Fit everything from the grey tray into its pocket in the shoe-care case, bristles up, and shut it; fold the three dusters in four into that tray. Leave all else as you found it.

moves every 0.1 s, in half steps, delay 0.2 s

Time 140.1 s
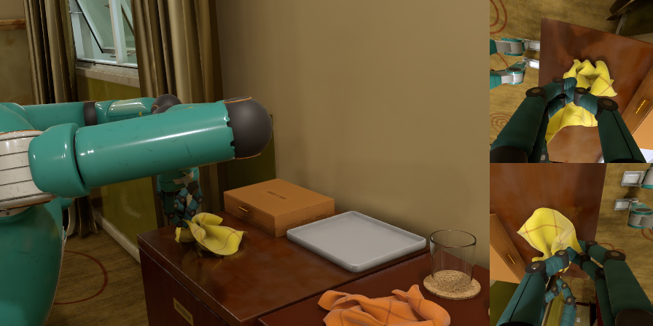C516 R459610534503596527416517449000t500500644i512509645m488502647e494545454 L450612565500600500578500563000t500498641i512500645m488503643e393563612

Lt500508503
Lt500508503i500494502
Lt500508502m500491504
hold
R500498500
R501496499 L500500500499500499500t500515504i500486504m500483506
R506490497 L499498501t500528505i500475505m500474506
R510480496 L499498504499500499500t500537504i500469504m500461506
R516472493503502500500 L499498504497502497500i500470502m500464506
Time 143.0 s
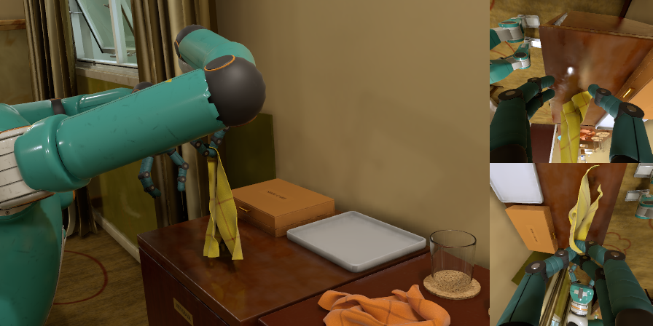C516 R477570529504592540417525451000t500500644i512509645m488502647e492529434 L444604575517594472584501555051t500534646i512467647m488467647e367561621

R503494500
hold
hold
R500500500
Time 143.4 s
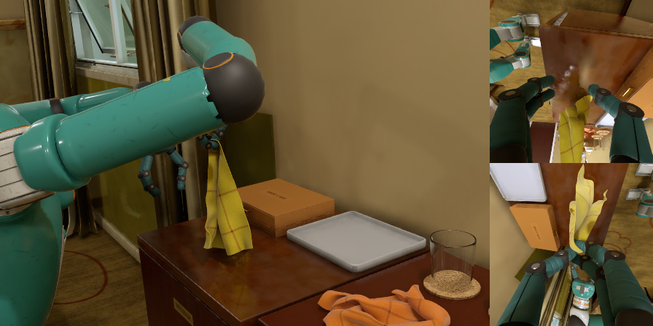C516 R479566530503591541417525451000t500500644i512509645m488502647e492528434 L444604575518594471584501554051t500534646i512467647m488467647e366561621

hold
hold
hold
hold
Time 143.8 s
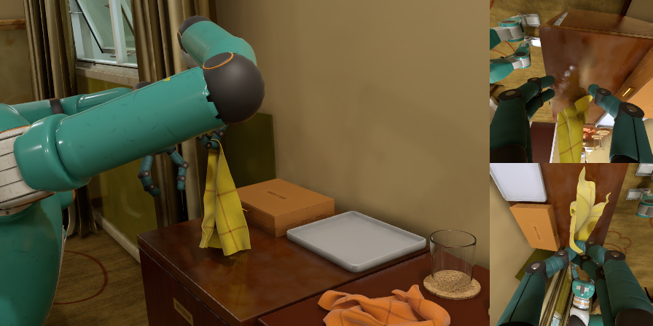C516 R479566530503591541417525451000t500500644i512509645m488502647e492528434 L444604575518594471584501554051t500534646i512467647m488467647e366561621

hold
hold
hold
hold
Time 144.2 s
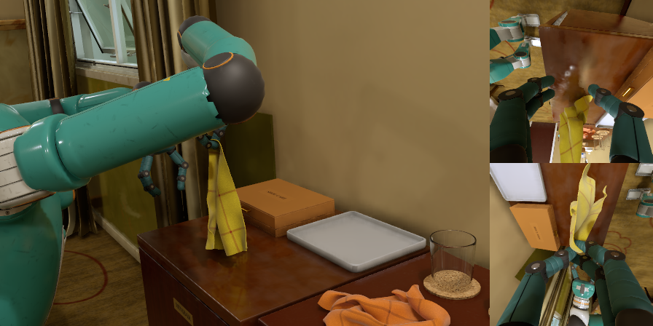C516 R479566530503591541417525451000t500500644i512509645m488502647e492528434 L444604575518594471584501554051t500534646i512467647m488467647e366561621

hold
hold
hold
hold
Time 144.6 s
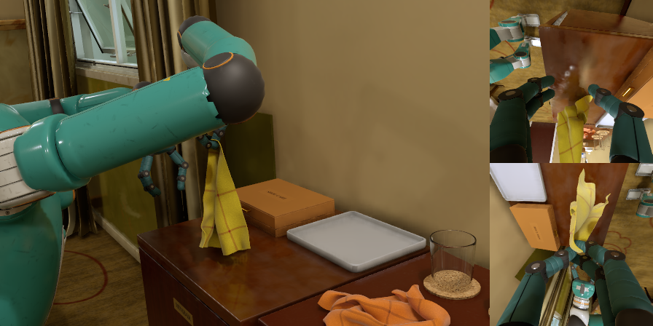C516 R479566530503591541417525451000t500500644i512509645m488502647e492528434 L444604575518594471584501554051t500534646i512467647m488467647e366561621

hold
hold
hold
hold
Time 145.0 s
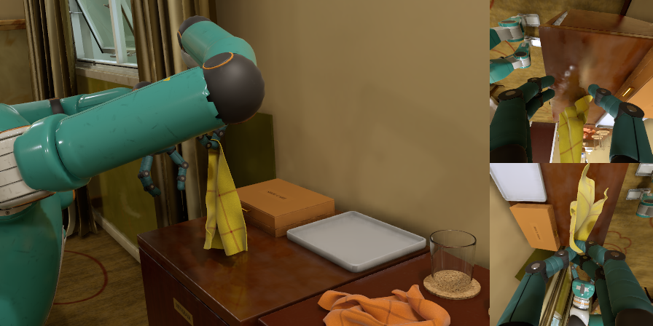C516 R479566530503591541417525451000t500500644i512509645m488502647e492528434 L444604575518594471584501554051t500534646i512467647m488467647e366561621

hold
hold
hold
hold
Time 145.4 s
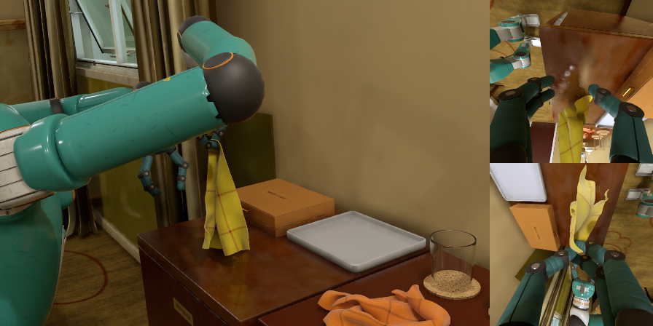C516 R479566530503591541417525451000t500500644i512509645m488502647e492528434 L444604575518594471584501554051t500534646i512467647m488467647e366561621

hold
hold
hold
hold
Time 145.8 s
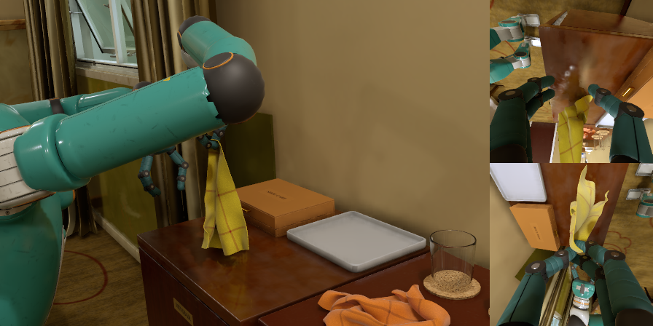C516 R479566530503591541417525451000t500500644i512509645m488502647e492528434 L444604575518594471584501554051t500534646i512467647m488467647e366561621

hold
hold
hold
hold
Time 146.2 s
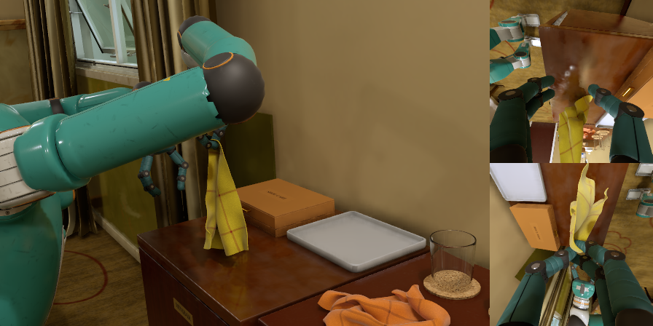C516 R479566530503591541417525451000t500500644i512509645m488502647e492528434 L444604575518594471584501554051t500534646i512467647m488467647e366561621

hold
hold
hold
hold
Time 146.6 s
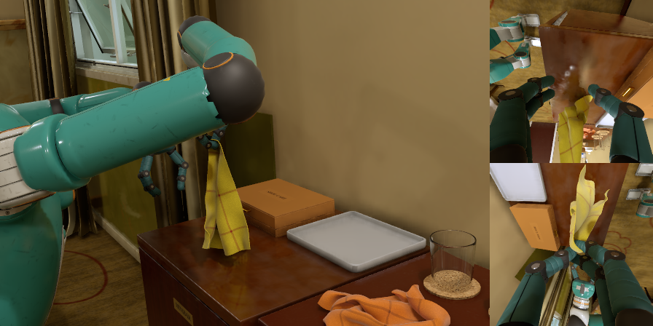C516 R479566530503591541417525451000t500500644i512509645m488502647e492528434 L444604575518594471584501554051t500534646i512467647m488467647e366561621

hold
hold
hold
hold
hold
